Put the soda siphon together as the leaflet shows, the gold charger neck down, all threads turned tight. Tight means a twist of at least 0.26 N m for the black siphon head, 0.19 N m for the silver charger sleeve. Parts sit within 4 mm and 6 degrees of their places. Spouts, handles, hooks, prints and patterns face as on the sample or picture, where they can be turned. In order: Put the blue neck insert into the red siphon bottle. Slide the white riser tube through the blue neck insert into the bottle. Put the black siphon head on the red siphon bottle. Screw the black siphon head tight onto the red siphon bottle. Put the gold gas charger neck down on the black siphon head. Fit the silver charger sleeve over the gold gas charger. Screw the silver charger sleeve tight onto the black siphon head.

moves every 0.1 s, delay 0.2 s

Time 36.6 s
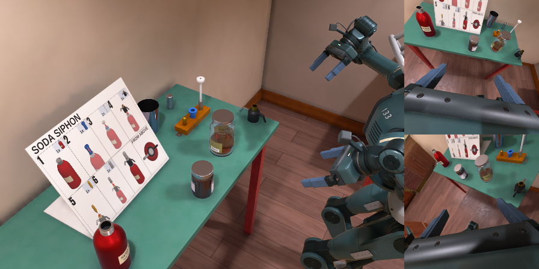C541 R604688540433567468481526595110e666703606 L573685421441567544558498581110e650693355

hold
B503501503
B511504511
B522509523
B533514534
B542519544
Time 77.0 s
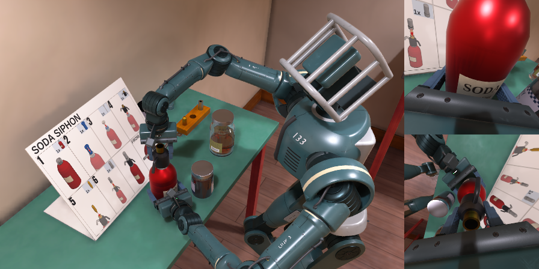C541 R467722469501600500401501510052e512667529 L465761473452517586587500549093e532731367

R500501499500512500500e502496500
R500501500500504501500
hold
hold
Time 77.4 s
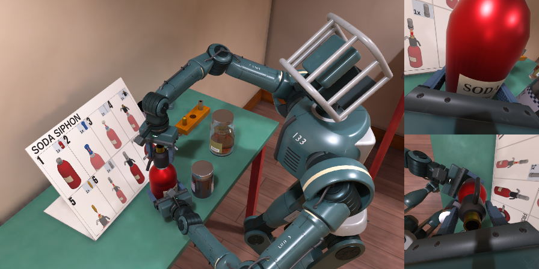C541 R468723469501600500406500533062e513666528 L465761473452517586587500549093e532730367

R499500500
hold
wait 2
R500491500500488500500
R500483500500474500500
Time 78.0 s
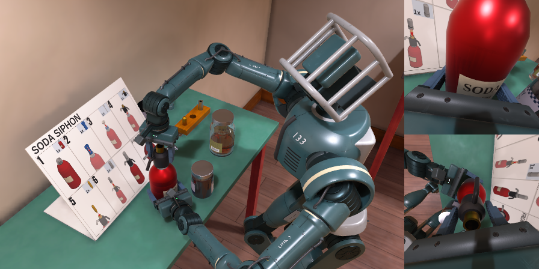C541 R467723469500600500406500533062e513666529 L465761473452517586587500549093e532730367

R500479500500461500500
R500482500500452500500e501498498
R500489500500447500500e500500499
R500496500500446500500e498504500
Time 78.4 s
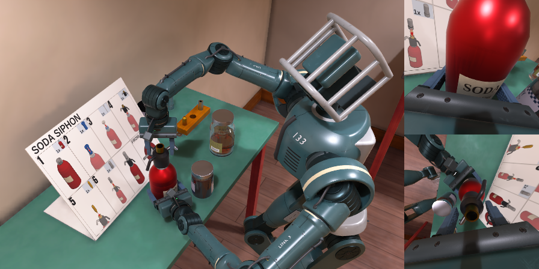C541 R467715469500600500402500482062e513665528 L465761473452517586587500549093e532731367

R500500500500446500500e497506501
R500501500500446500500
R500500500500446500500
R500500500500446500500e498505500
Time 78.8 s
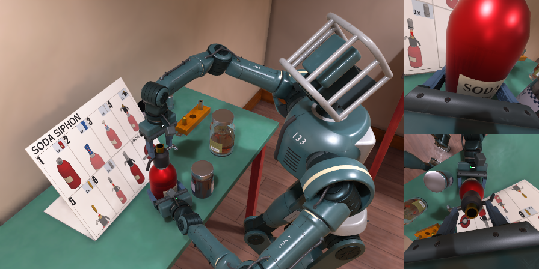C541 R467714469500600500444500417062e512667528 L465761473452517586587500549093e532730367

R500500500500446500500
R500500500500446500500
R500501500500445500500e499505500
R500500500500446501500
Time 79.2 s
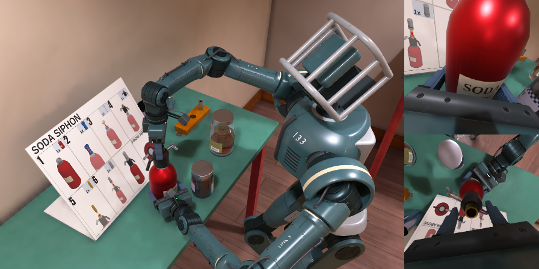C541 R467714469500600500510500400062e511669529 L465761473452517586587500549093e532730367

R500500500500446501500
R500500500500446500500e498504499
R500500500500446500500
R500500500500445500500
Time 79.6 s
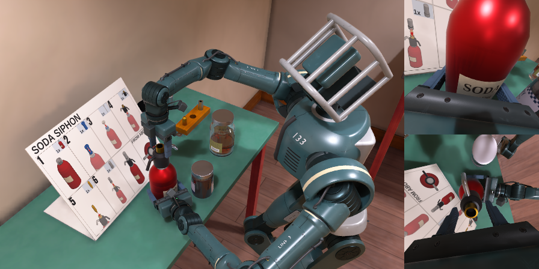C541 R467714469500600500583500445062e511672529 L465761473452517586587500549093e532730367

R500500500500445500500e499503499
R500500500500446501500
R500500500500446501500
R500501500500446500500
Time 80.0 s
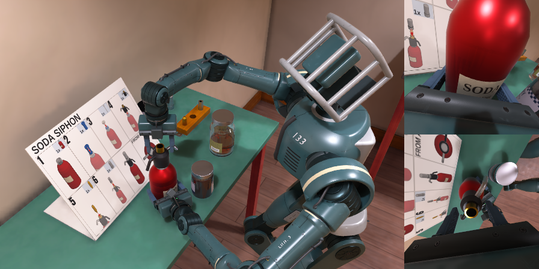C541 R467714469500600500598500521062e510673529 L465761473452517586587500549093e532731367

R500500500500446500500e499502499
R500500500500446501500
R500500500500446501500
R500501500500446500500e499502499
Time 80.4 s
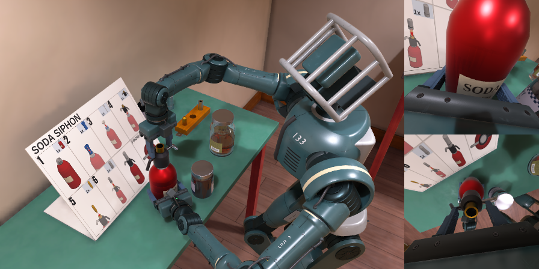C541 R467714469500600500562500578062e510675529 L465761473452517586587500549093e532731367

R500500500500446500500
R500500500500446500500
R500504500500446500500e499504500
R500508500500448500500e499504501
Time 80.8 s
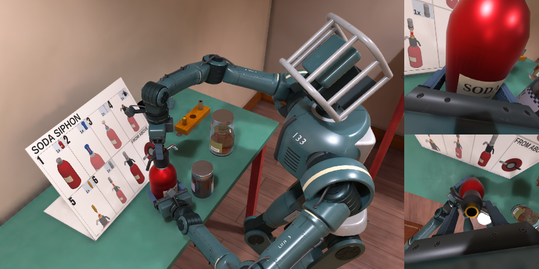C541 R467714469500600500479500598062e509677529 L465761473452517586587500549093e532730367

R500511500500460501500
R500514500500474500500
R500515500500487500500
R500515500500496500478
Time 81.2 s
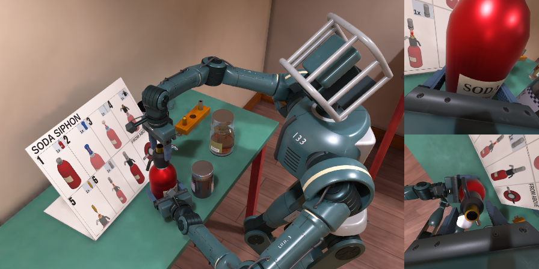C541 R467719469500600500428500569062e509679529 L465761473452517586587500549093e532731367

R500510500500499500500
hold
hold
R500502500500512500500
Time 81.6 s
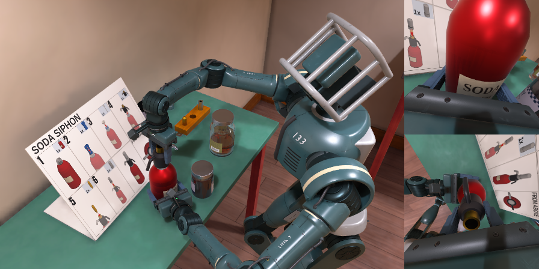C541 R467722469500600500425500566053e508681530 L465761473452517586587500549093e532731367

R500502500500526500500
R500502500500540500500e501499502
R500502500500549500500
R500502500500554500500e501497501
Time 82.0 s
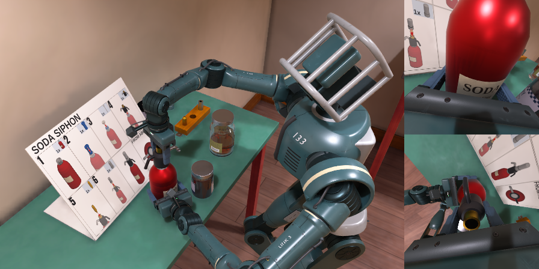C541 R467722469500600500450500587052e508681530 L465761473452517586587500549093e532730367

R500502500500555500500
R500502500500555500500
R500502500500555500500e501497501
R500502500500555500500
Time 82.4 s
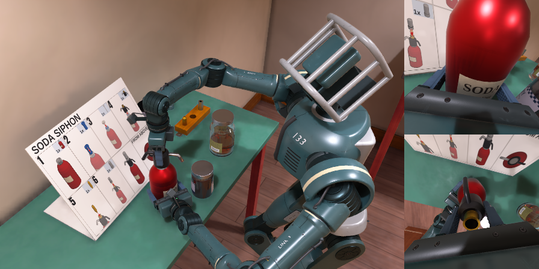C541 R467722469500600500526500597052e509680530 L465761473452517586587500549093e532731367

R500502500499555500500
R500502500499555500500e500497501
R500502500500555500500
R500502500500555500500
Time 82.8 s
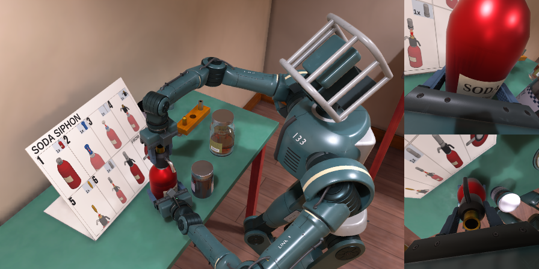C541 R467722469500600500587500550052e509679530 L465761473452517586587500549093e532731367

R500502500499556500500e501496502
R500502500499556500500
R500502500499555500500
R500502500500555500500
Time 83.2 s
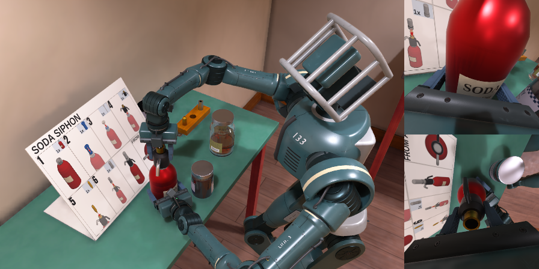C541 R467722469500600500596500473052e509677530 L465761473452517586587500549093e532730367

R500502500500555500500e501496500
R500502500499555500500
R500502500500555500500
R500502500500555500500e501496500
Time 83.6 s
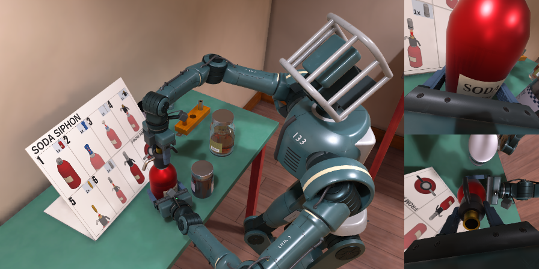C541 R467722469500600500557500418052e509676530 L465761473452517586587500549093e532730367

R500502500499555500500
R500502500500556500500e502494501
R500502500500555500500
R500502500500555500500
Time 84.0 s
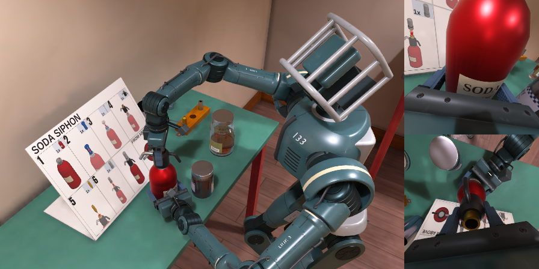C541 R467722469500600500472500404052e510674530 L465761473452517586587500549093e532730367

R500502500500555500500e502494500
R500502500500555500500
R500502500500555500500
R500502500500556500500e502494500
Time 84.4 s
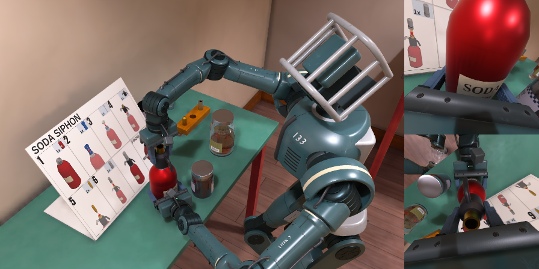C541 R467723469500600500412500452052e511672530 L465761473452517586587500549093e532730367

R500502500500552500500
R500502500500540500500
R500502500500527500510
R500502500500514500500
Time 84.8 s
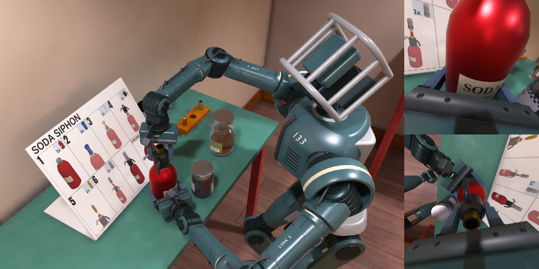C541 R467723469500600500402500521052e511670529 L465761473452517586587500549093e532730367

hold
hold
hold
hold
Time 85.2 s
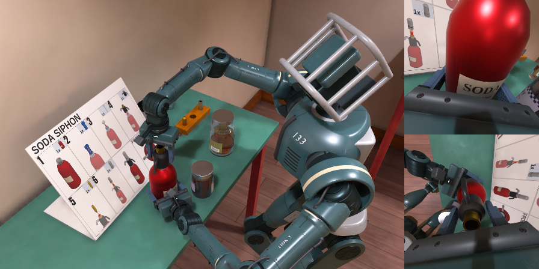C541 R467723469500600500406500533062e511670529 L465761473452517586587500549093e532730367

R500491500500488500500
R500483500500474500500e503493498
R500479500500461500500e503493498
R500481500500452500500e501496497
R500488499500447500500e500501499
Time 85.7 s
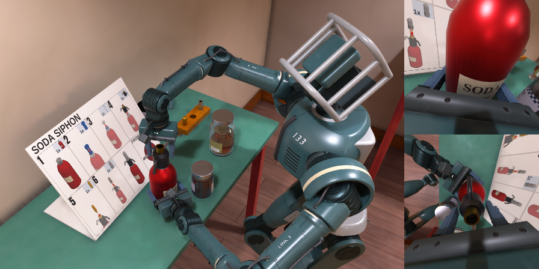C541 R467717469500600500400500500062e512668529 L465761473452517586587500549093e532731367

R500496499500445500500e499504500
R500500500500445500500e498506501
R500501501500446500500
R500501501500446500500
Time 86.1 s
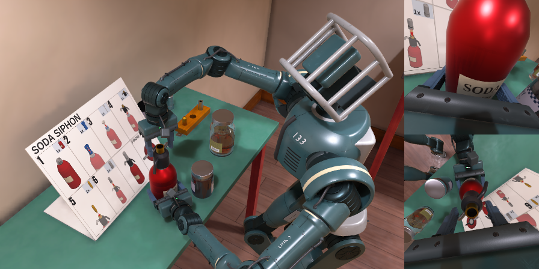C541 R467714469500600500429500430062e511669529 L465761473452517586587500549093e532730367

R500500500500446500500e499504500
R500500500500445500500
R500500499500446500500
R500501500500446500500e499504500
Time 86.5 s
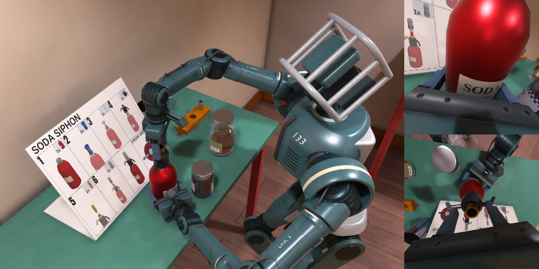C541 R467714469500600500500500400062e511671529 L465761473452517586587500549093e532731367

R500500500500446501500
R500500500500446500500
R500500500500446500500e499503500
R500500500500446500500
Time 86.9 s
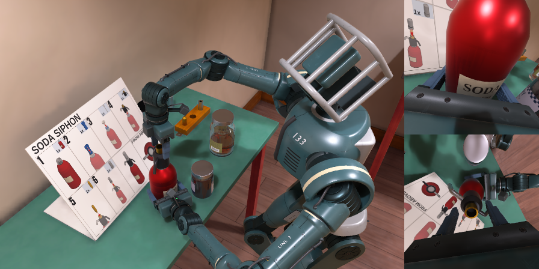C541 R467714469500600500571500430062e510673529 L465761473452517586587500549093e532731367

R500500500500446501500
R500501500500446500500
R500500500500446500500e499502499
R500500500500446500500
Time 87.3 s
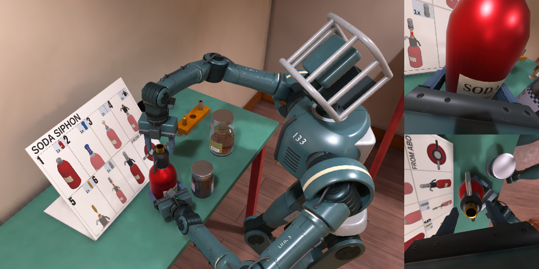C541 R467715469500600500600500501062e510675529 L465761473452517586587500549093e532731367

R500500500500445501500
R500500500500445500500e500502500
R500500500500445500500
R500500500500446501500
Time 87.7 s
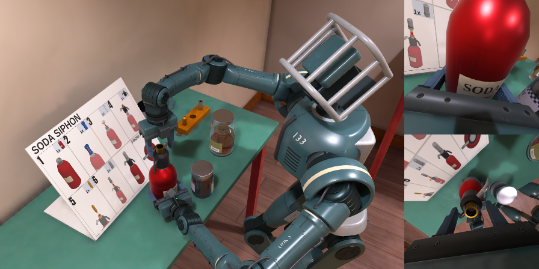C541 R467715469500600500570500572062e509676529 L465761473452517586587500549093e532731367

R500500500500446501500e499502500
R500500500500445500500
R500501500500446500500
R500504500500446500500e499504500
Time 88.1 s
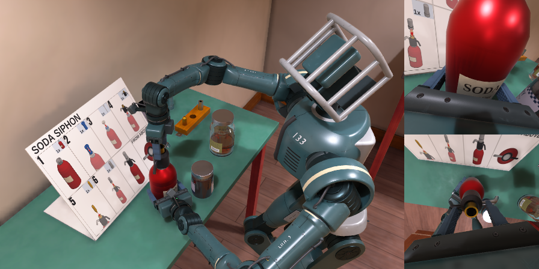C541 R467714469500600500498500600062e509677529 L465761473452517586587500549093e532730367

R500507500500448500500e500503502
R500511500500460500500
R500514500500475500500
R500516500500488500500
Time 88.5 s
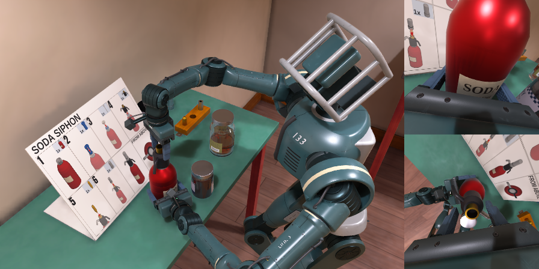C541 R467717469500600500433500574062e509679529 L465761473452517586587500549093e532730367

R500515500500496500478
R500509500500499500500
R500504500
hold
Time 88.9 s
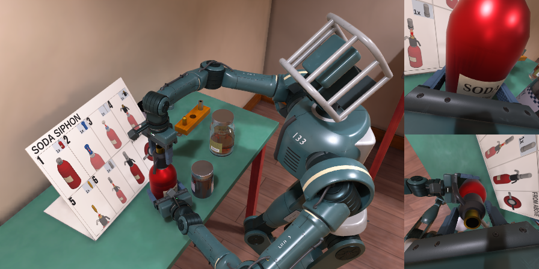C541 R467723469500600500425500566053e508683530 L465761473452517586587500549093e532731367

hold
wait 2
R500501499500511500500
R500501499500525500500
R500501499500539500500e501498501
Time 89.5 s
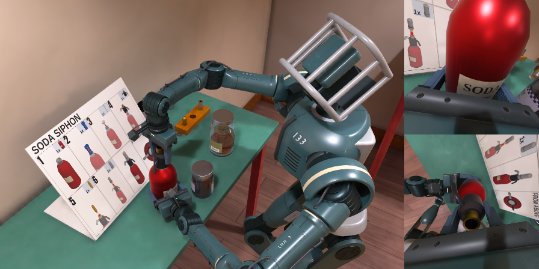C541 R467723469500600500429500570052e508683530 L465761473452517586587500549093e532731367

R500501500500548500500
R500501500500552500500
R500501500500553500500e500498500
R500501500500552500500
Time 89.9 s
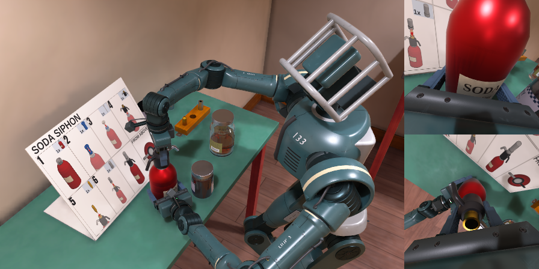C541 R467723469500600500486500599052e508682530 L465761473452517586587500549093e532731367

R500501500500553500500
R500501500500554500500e501497501
R500501500500550500500
R500501500500539500500
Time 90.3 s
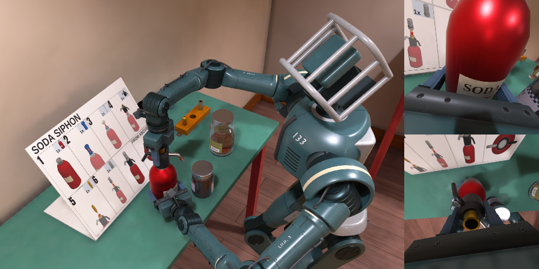C541 R467723469500600500550500586052e508682530 L465761473452517586587500549093e532730367

R500501500500525500500
R500501500500512500500
R500501500500504500500
hold
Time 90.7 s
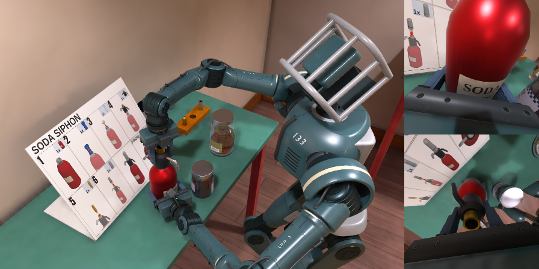C541 R467723469500600500585500552052e508681530 L465761473452517586587500549093e532730367

hold
R500501500500511500500
R500501500500524500500
R500501500500538500500e501496501
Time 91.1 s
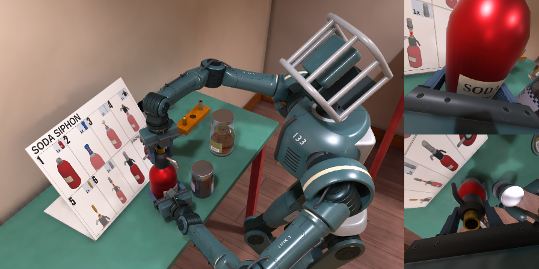C541 R467723469500600500589500546052e508681530 L465761473452517586588500548093e532730367

R500501500500547500500
R500501500500551500500
R499501500499552500500
R498501501499543500500e500498501
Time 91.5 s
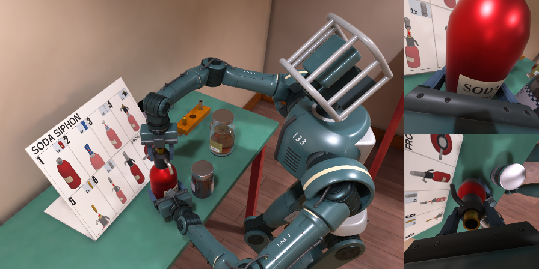C541 R468723469500600500599500490053e509680530 L465761473455517588589500545093e530727367

R498501502500532500500
R498501502500522500500
R500502501500513499500
hold
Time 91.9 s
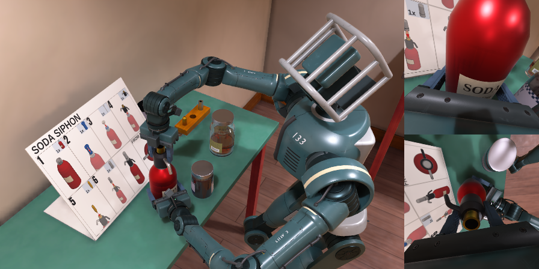C541 R468723469500600500589500454053e509679531 L465761473457518588590500544093e529725367

hold
R499501500500506500510
R499501500500506500509
R500500500500505499500
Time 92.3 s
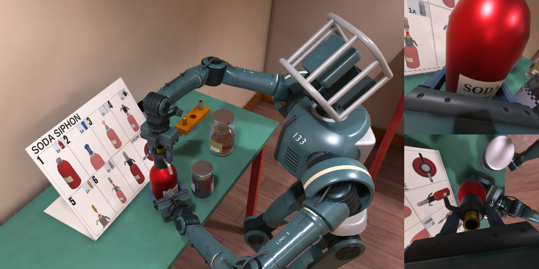C541 R467723469500600500587500451058e509679531 L465761473456518588589500545093e530726367

hold
R500499500500502500512
R500495499
R500490499
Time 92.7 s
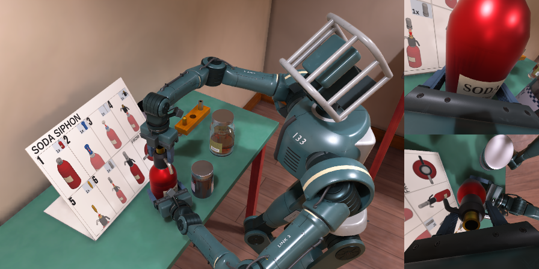C541 R467723469500600500586500449066e509679530 L465761473453517587588500548093e531729367

R500481500
R500473501
R501465502500498499500e505481495
R503462505501495499468
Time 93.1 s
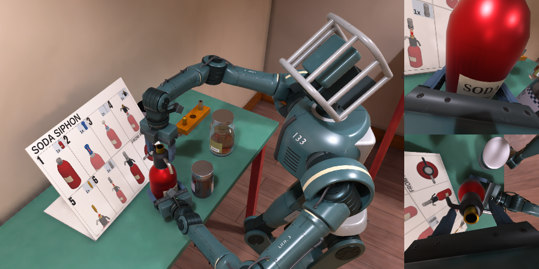C541 R467716469500600500585500448074e509676529 L465761473452517586587500549093e532730367

R505463514504489499500e507477499
R508468524506482498500e510475506
R510476537508475497500e515472519
R513485547509470498500e517472529
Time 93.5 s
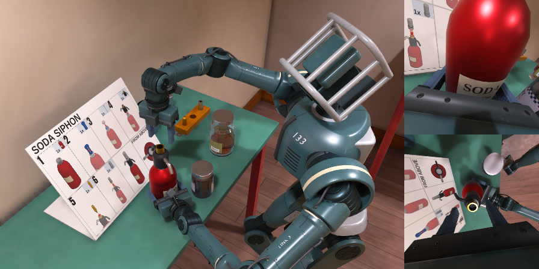C541 R469701475502600505593500462053e513666529 L465761473452517586587500549093e532730367

R513495553509469499500e521475539
R513503554509471499500e523479541
R513509554509473500500e522490543
R512513552509474501500e519501544
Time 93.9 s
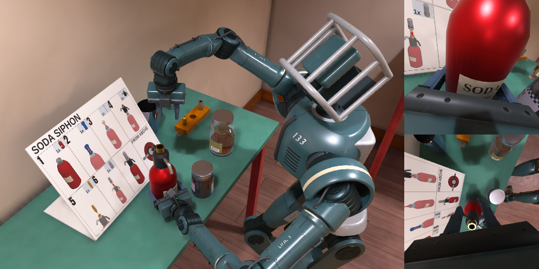C541 R475697496499598518600501505042e521656544 L465761473452517586587500549093e532730367

R510518551508475501500e519509545
R510521551507475502500e521513545
R509523549507476503500
R509525548507476504500
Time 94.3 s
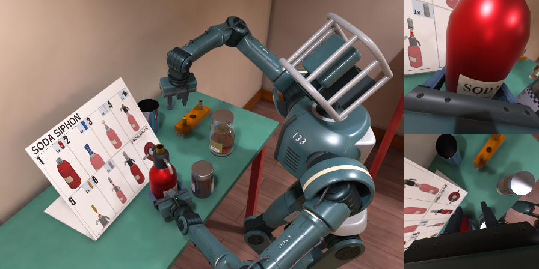C541 R480704517488596527591500541042e530658564 L465761473452517586587500549093e532730367

R508528546506476504500
R507530545506476504500
R506532543506476505500
R505533541505476506500
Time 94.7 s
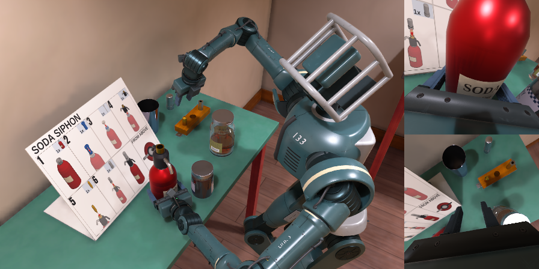C541 R483716537472592528571500570042e543669582 L465761473452517586587500549093e532730367

R505535540504476506500
R504537537504475506500
R503539533504475507500
R502539529503477507500
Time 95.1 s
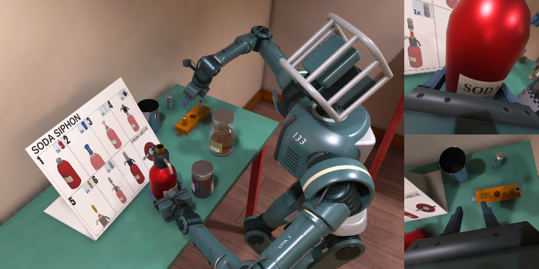C541 R486731554455587521542500591042e563686596 L465761473452517586587500549093e532730367

R500535522502482506500
R498529515501487504500
R497520508501493502500
R498512503500497501500
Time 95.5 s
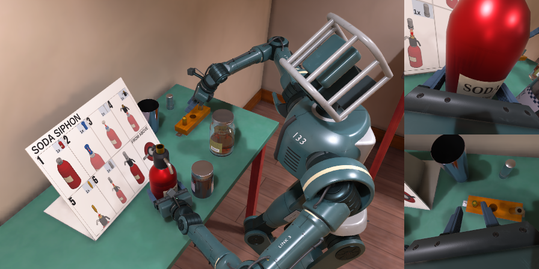C541 R486746564444582510516499599042e579696599 L465761473452517586587500549093e532730367

R499506500
hold
hold
hold
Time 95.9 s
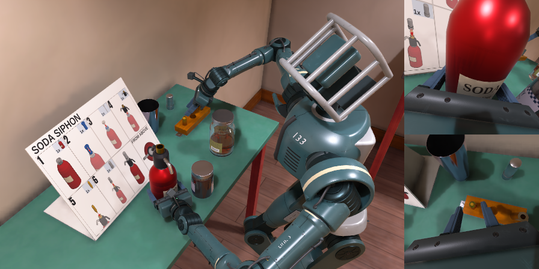C541 R485749565443582508513499599042e580697599 L465761473452517586587500549093e532730367

R499501500
R498504500
R497511501
R495516501
R493520501
R493522500
